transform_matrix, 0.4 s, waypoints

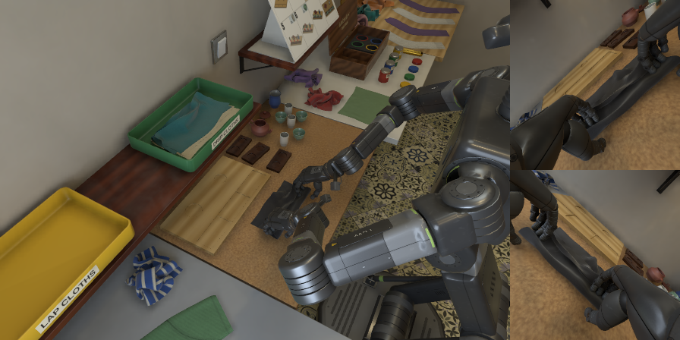R 418 -55 16, 5 4 -100, 98 17 6, 30, tips 14 24 124, 21 69 125, 4 70 125, -12 67 122, -28 69 110. L 427 129 16, 6 -4 -100, -98 18 -6, 32, tips 15 -23 124, 21 -70 126, 4 -71 125, -13 -70 122, -28 -72 109. Base. Camera 142 795 1047, 35 -60 -72, -87 -50 0
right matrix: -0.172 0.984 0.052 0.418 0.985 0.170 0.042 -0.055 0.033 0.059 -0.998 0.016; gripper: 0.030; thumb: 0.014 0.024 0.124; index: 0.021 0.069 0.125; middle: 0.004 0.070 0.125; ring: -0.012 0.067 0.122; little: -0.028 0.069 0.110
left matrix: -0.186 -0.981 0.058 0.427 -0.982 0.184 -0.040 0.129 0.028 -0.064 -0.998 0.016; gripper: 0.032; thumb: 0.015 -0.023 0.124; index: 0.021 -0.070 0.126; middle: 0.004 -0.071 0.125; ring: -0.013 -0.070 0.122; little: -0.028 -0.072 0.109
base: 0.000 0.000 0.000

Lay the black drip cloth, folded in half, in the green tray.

right matrix: -0.175 0.982 0.074 0.415 0.984 0.172 0.041 -0.056 0.028 0.080 -0.996 0.011; gripper: 0.005; thumb: 0.016 0.041 0.120; index: 0.021 0.060 0.123; middle: 0.004 0.063 0.124; ring: -0.012 0.063 0.122; little: -0.028 0.065 0.110
left matrix: -0.187 -0.979 0.078 0.423 -0.982 0.185 -0.039 0.130 0.024 -0.083 -0.996 0.013; gripper: 0.008; thumb: 0.016 -0.040 0.120; index: 0.021 -0.060 0.124; middle: 0.004 -0.066 0.124; ring: -0.013 -0.064 0.122; little: -0.028 -0.066 0.109
